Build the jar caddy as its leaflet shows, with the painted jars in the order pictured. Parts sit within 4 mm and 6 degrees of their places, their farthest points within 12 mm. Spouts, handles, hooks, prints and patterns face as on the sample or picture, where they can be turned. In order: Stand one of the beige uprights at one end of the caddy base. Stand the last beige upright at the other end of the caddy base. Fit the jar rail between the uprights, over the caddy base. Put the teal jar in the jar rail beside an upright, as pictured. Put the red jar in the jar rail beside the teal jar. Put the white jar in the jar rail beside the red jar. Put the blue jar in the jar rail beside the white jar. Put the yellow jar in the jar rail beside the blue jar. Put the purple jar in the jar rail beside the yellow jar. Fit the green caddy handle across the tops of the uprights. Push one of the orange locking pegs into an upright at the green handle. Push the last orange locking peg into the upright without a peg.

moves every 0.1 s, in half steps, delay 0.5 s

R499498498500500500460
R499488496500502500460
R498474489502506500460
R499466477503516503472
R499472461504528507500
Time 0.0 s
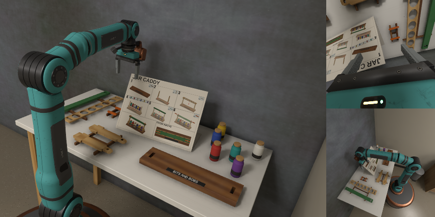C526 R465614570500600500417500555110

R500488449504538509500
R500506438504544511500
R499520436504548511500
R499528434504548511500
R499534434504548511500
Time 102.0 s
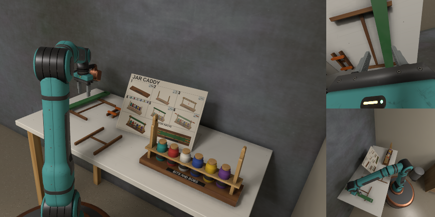C526 R399663605501600499417501556060

hold
hold
hold
R503496497
hold
R503498497
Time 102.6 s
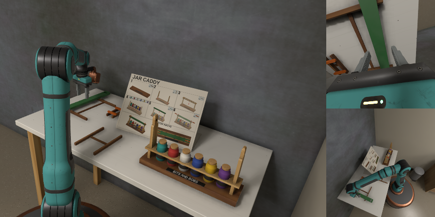C526 R397666607500600500418500557060

hold
R501498496
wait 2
R501512496
R503528497
R503540497
R502542499
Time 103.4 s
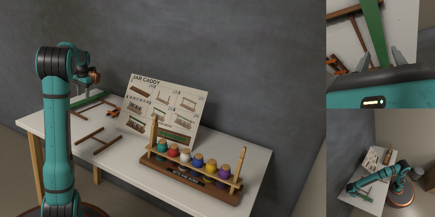C526 R397666607500600500418500557060

R500538498
R500530498
R500518498
hold
hold
R501498496500500500460
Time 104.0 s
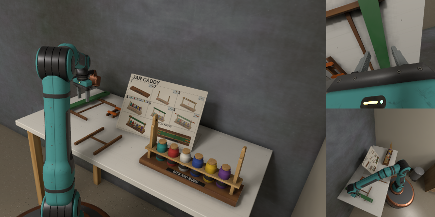C526 R398672606500600500418500557060

R499496496500500500460
R499496496500500500460
R500496498500500500463
hold
hold
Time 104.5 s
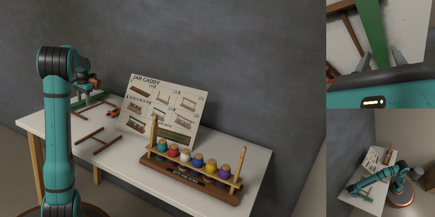C526 R398676607500600500418500557060

R500478498
R503456495
R515432479502494500500
R535418459502488500500
R557416435500480500500
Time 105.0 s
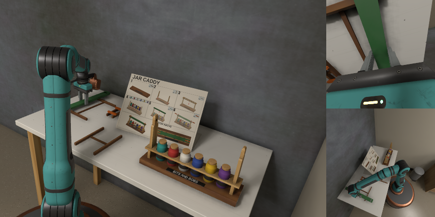C526 R398676606500600500418500557037

R573420417500474500500
R584430405500470500500
R588438398500470498500
R591442394500468498500
R591446394500468498500
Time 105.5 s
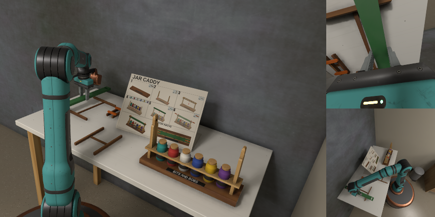C526 R402664601500600500415500552037

R591446394498468500500
R592448392498468500500
R590448392498468500500
R590446392500466498500
R590444392500466498500
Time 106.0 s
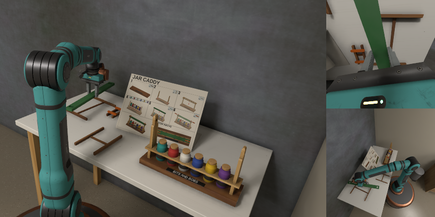C526 R421651581500600501405499532037

R589442394500468498500
R587442393499468498500
R587442393499468498500
R587442393499468498500
R587442393498468500500
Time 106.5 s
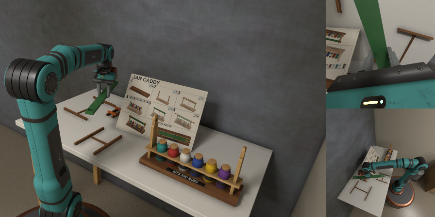C526 R440640559499600501400499508037

R589444394498468500500
R591446394498468500500
R593450395499468498500
R595452395499468498500
R597458396499468498500
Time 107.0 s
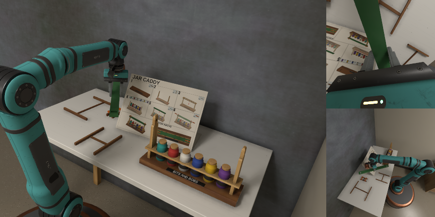C526 R458629538499600501401500485037

R601462397498468500500
R605470396498468500500
R607474396498468500500
R609480399499468498500
R611484399499468498500
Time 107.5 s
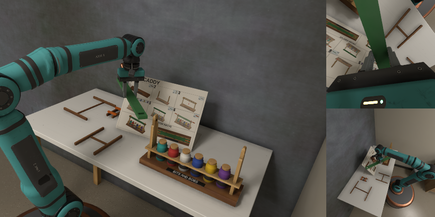C526 R478619516499600501407500462037

R612488401497468497500
R616492402496468499500
R616496402498470500500
R616500402498470500500
R616504404498470500500
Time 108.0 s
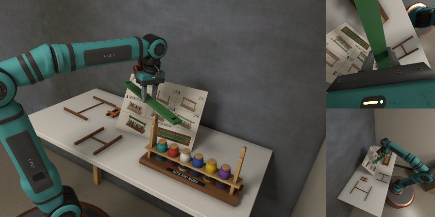C526 R497614498499600501418500443037

R615508406498470500500
R609514415498472500500
R596518424499476498500
R574520442499482498500
R549522458499488498500
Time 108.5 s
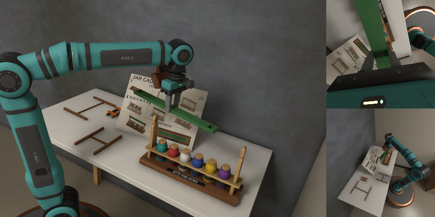C526 R521613478499600501433500426037

R526516477
R511508490500496500500
hold
hold
hold
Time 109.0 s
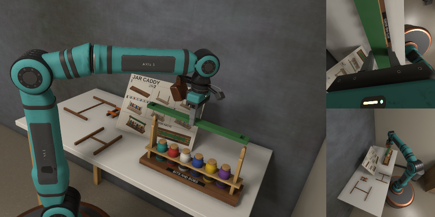C526 R542617462499600500448500415037

hold
hold
R496496501
hold
hold
R496498501
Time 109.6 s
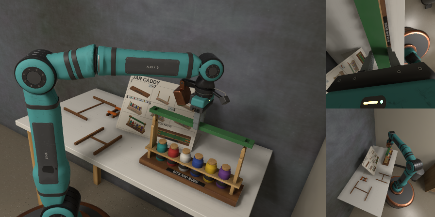C526 R543619461499600500449500414037

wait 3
R496502499500502498500
R496510499503502497500
R494518499
R496524499
R496530499500500498500
R498536500
R496542499
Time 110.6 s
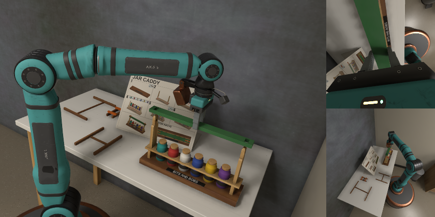C526 R543619461499600500449500414037

R498542500
R498536500
R498528500
hold
R496506499
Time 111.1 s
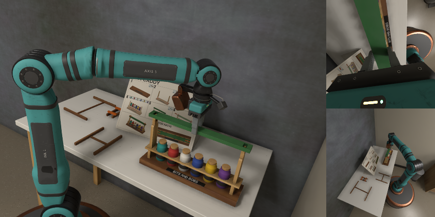C526 R543626461501600501448502414037

hold
hold
hold
R498498500500500498513
hold
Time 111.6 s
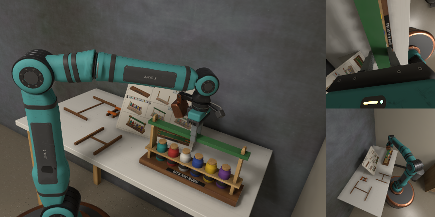C526 R543632461501600501448502414037

hold
hold
R498486500
R498468500
R489452510
R475442529
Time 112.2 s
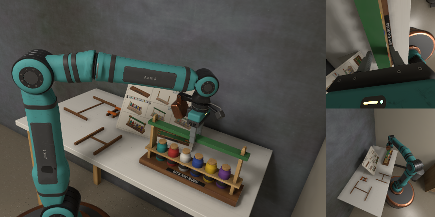C526 R543633461501600502448502414050

R453444557498500501482
R435454581
R423466599
R413474607
R408480608501500502500
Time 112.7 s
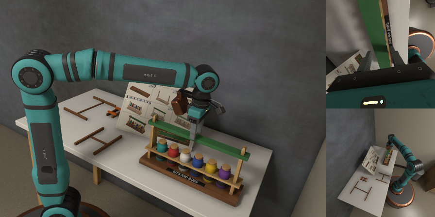C526 R542627463501600502448502414050

R404486607
R403492606
R399496603501500502500
R398502601
R394508598
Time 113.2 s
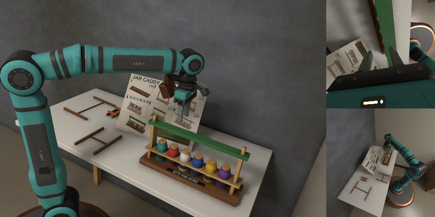C526 R527619482501600500448500414032

R391512593
R388518590
R388522588
R389528586
R391534587500500502500
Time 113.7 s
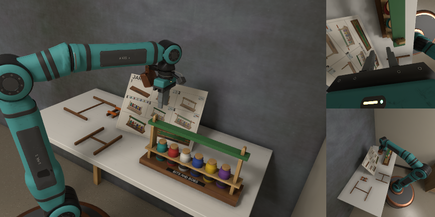C526 R506619503500600499448499414032

R393538587
R398542591
R403546594
R409548597504502501500
R414552603
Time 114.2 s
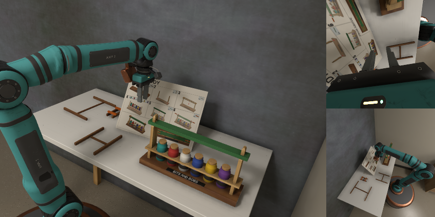C526 R486623520500600499448500414032

R419552606
R422554609
R428556610
R432560611
R438566613
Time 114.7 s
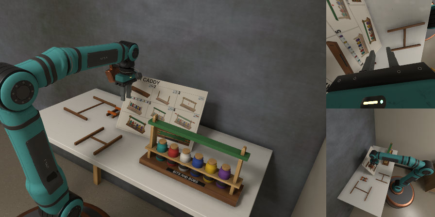C526 R465633539500600499448499415032

R443572610
R449578603502500500500
R456586590
R467584568
R480574542
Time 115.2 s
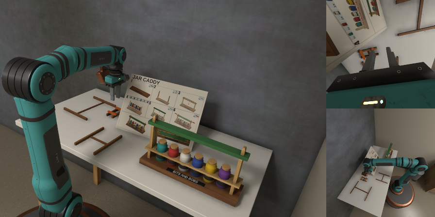C526 R450644562500600499447499415032

R491552520
hold
R500510502
hold
hold
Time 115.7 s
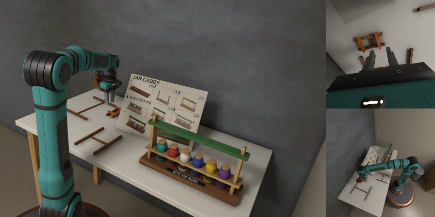C526 R440663582500600499447500415032

hold
hold
hold
R501498496
R503498497
hold
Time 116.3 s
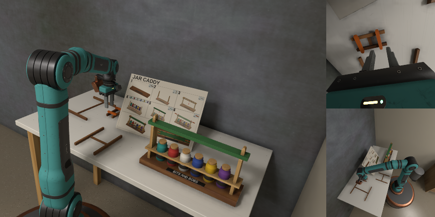C526 R440666583500600500447500415032

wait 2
R501510496
R501524496
R501536496
R500540498
R499536496
R499528498
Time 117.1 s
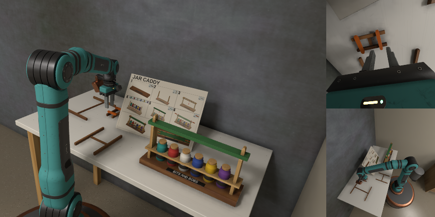C526 R440666583500600500447500415032

R500516498
hold
hold
R500498498500500500468
hold
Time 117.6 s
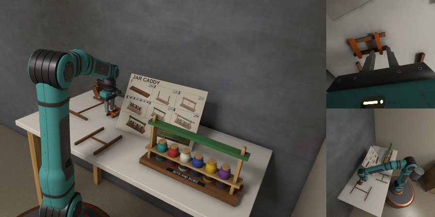C526 R440674582500600500447500415032

hold
hold
hold
hold
R499478498
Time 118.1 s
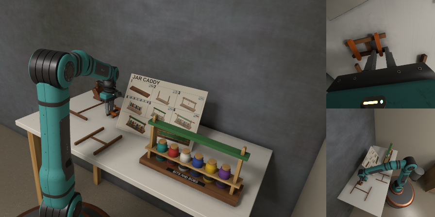C526 R440676582500600500447500415014

R500456492
R503428470
R507412444
R513410413
R518416391
R527426377500500502500
R535432373
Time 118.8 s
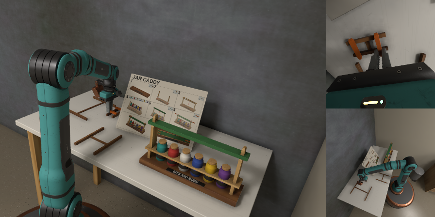C526 R440673582500600500447500415009

R545440373
R555444373
R564446378
R572448380
R577448383499498498500
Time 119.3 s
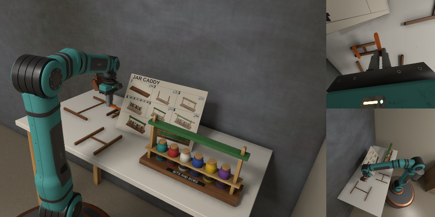C526 R443656565500600500447500415009

R581448384
R581448386
R579448383
R576448382
R574448382499498498500
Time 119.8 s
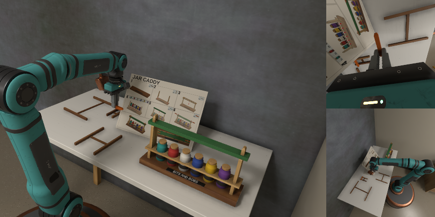C526 R455644540498600501448500415009

R570454387
R566464397
R557482417
R545496441
R527504465
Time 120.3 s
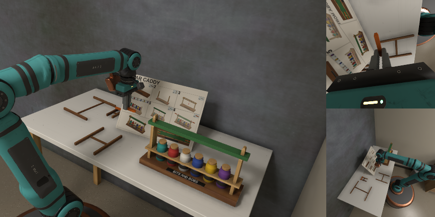C526 R472634516499600501448500414009

hold
hold
hold
hold
R505500497498500500509
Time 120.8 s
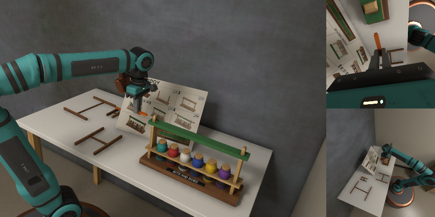C526 R484628497499600501449501414009

R512500493
R522500487
R527500482500500500509
R530498478
R532498479
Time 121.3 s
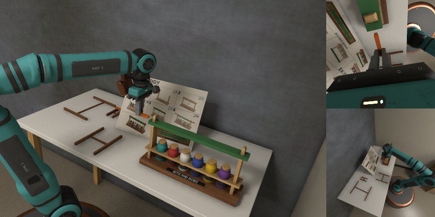C526 R486628495500600500449500414009

R534498477
R537500476
R537500476
R532498477
R523498483
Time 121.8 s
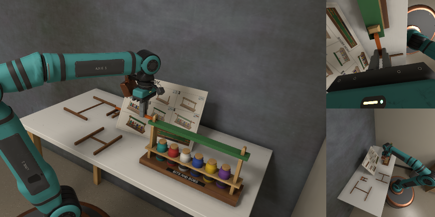C526 R492629492499600500449499414010

hold
hold
hold
hold
hold
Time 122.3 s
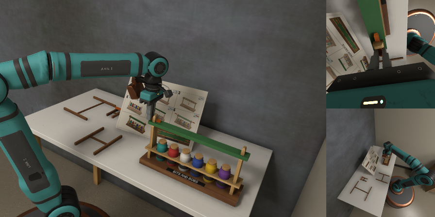C526 R499629488499600500449499414010

R498498500
hold
R498498501
hold
R498498500
hold
hold
R499498498500500500512
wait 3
R498488500
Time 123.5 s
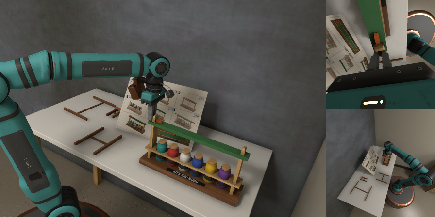C526 R500629488500600499449499414010

R498468500
R495458505
R488460514
R473478535500500498510
R454502563
R436522587499500498500
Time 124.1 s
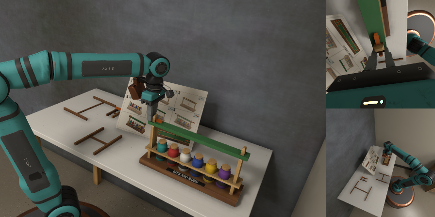C526 R499628487499600499449499414022

R426534602
R422538609499500498500
R420540610499502498500
R420540612499502498500
R422540613499502498500
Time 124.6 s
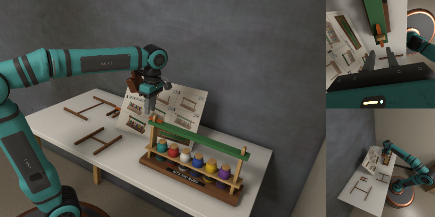C526 R495623494500600499449499414032

R422540613499500498500
R422542613499500496500
R420540612499500496500
R421542615499502496500
R423542615
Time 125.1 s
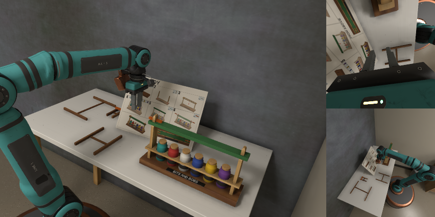C526 R479632517503600496448498414032

R425542616499502498500
R427542616499500498500
R431544617499500498500
R436548620500500498500
R442550622
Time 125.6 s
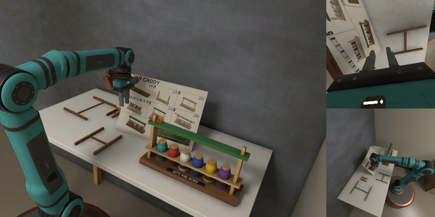C526 R464639538506600494448498415032

R452554622
R468558626503500503500
R489560621506500508500
R512560612509500513500
R528552589511500513500
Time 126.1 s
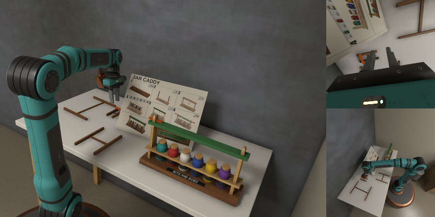C526 R450649563508599493447498415032

R533538561512498511500
R529524534508498508500
R517510514
hold
R502498500502500500500
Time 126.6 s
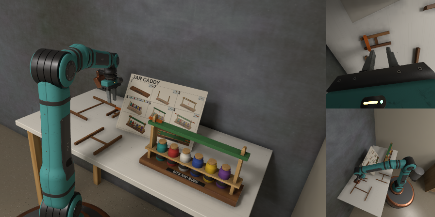C526 R444661588506600495447498415032

hold
R500498498
R500500498
R503512497
R503524497502502500500
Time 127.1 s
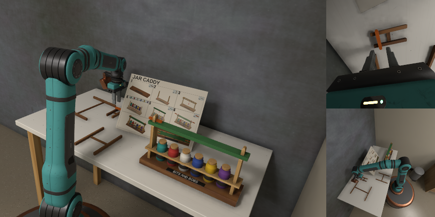C526 R448666597500600499448499415032

R503536497
R503538497
R500534498
R500528498
hold
R500508498
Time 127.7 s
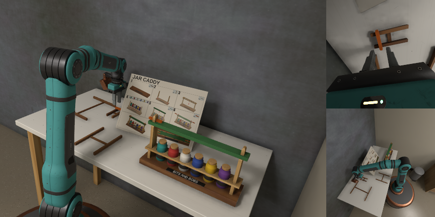C526 R449669597500600500447500415032

hold
R500498498500500500468
hold
hold
hold
